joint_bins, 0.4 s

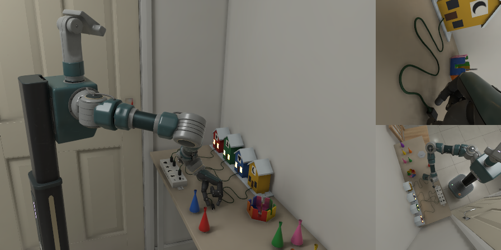R joints 86 50 -130 104 -143 86 -87, 465 -353 19, -29 -50 -81, 88 -48 -1, 13, tips 15 28 124, 15 67 125, 6 43 74, -10 40 66, -22 39 59. Torso joints 709. Base. Camera -304 -1276 829, 53 77 -37, 83 -56 3

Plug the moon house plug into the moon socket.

125 127 127 124 127 125 129 33 128 128 128 128 128 128 128 128 128 128 128 128 128 128 128 128 128 128 128
